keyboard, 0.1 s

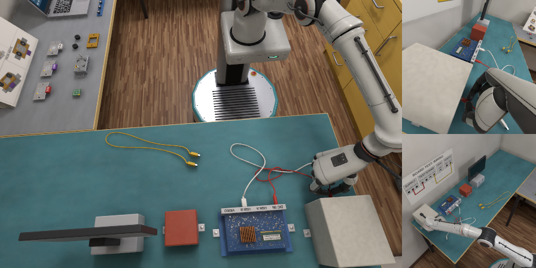R 397 797 157, 24 93 -28, -97 24 -2, 0, tips 24 54 155, 26 78 157, 9 64 89, -14 61 80, -31 60 72. Base. Camera 841, -4 90 44, 100 4 0

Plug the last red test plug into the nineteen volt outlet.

> d1 s2
